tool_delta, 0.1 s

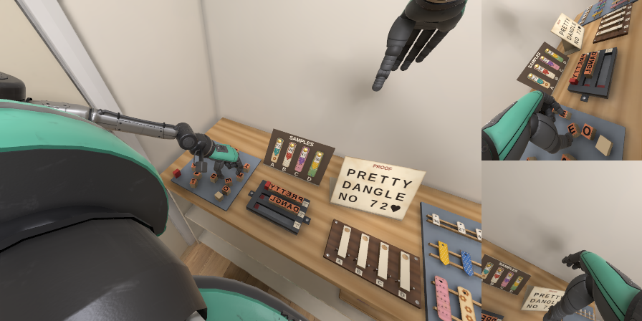R 281 165 376, 0 100 0, 60 0 80, 96, tips 15 -12 123, 21 106 124, 4 106 125, -13 107 122, -28 104 102. L -52 515 403, 1 100 0, -94 1 -33, 25, tips 15 -19 124, 15 -75 125, 6 -44 74, -10 -40 66, -21 -39 59. Base. Head 37 46. Camera 1390, -2 74 67, 100 3 0

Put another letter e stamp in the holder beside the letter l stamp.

R500500500 L501507509500500503501t500500500i500500500m500500499r500500499l500500499 B500500500
